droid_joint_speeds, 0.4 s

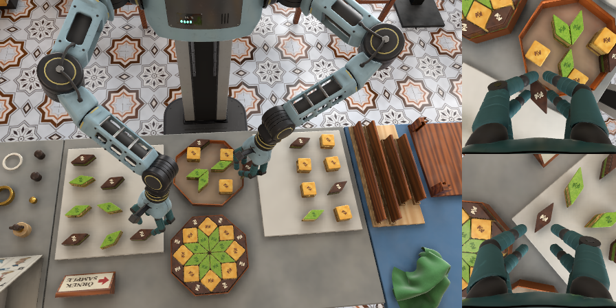R joints 84 25 -108 76 -115 70 9, 591 -173 838, 30 -23 -93, -62 -78 0, 35, tips 19 -26 131, 19 26 131, -19 27 131, -19 -26 131. L joints 88 48 -113 113 -105 46 -82, 448 102 849, 18 -33 -93, -87 -48 0, 5, tips 19 13 128, 19 -8 127, -19 -21 131, -19 20 131. Torso joints 703. Base. Camera 823 -18 1808, -40 8 -91, 7 100 6

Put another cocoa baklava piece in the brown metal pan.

[-0.06, -0.09, 0.05, -0.43, 0.08, -0.01, -0.06, 0.68, 0.000, 0.000, 0.000, 0.000, 0.000, 0.000, 0.000, 0.000, 0.000, 0.000, 0.000, 0.000, -0.06, -0.23, 0.07, -0.22, -0.07, 0.05, 0.35, 0.96, 0.000, 0.000, 0.000, 0.000, 0.000, 0.000, 0.000, 0.000, 0.000, 0.000, 0.000, 0.000, 0.000, 0.000, 0.000, 0.000]
